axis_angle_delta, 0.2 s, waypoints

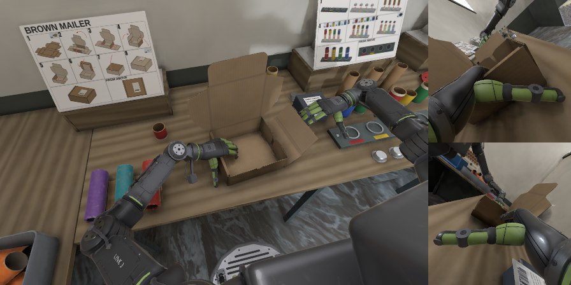R 501 -289 79, -8 54 -84, -9 83 55, 96, tips 107 -16 70, 21 105 125, 4 106 125, -13 106 122, -28 105 102. L 470 55 11, 7 -44 -90, -9 89 -44, 80, tips 107 15 70, 21 -80 125, 4 -80 125, -12 -81 122, -28 -83 109. Base. Camera 82 173 686, 58 -10 -81, -21 -98 -3

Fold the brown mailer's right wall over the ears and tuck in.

right position: -0.3 2.8 1.1; rotation: 1.00 -0.04 0.02 1.2; thumb: 0.0 0.0 0.0; index: 0.0 0.1 0.0; middle: 0.0 0.0 0.0; ring: 0.0 0.0 0.0; little: 0.0 0.0 0.0
left position: -0.3 0.0 -1.4; rotation: -0.41 0.91 -0.08 1.5; thumb: 0.0 0.0 0.0; index: 0.0 0.1 -0.1; middle: 0.0 0.0 0.0; ring: 0.0 0.0 0.0; little: 0.0 0.0 0.0
base: 0.0 0.0 0.0
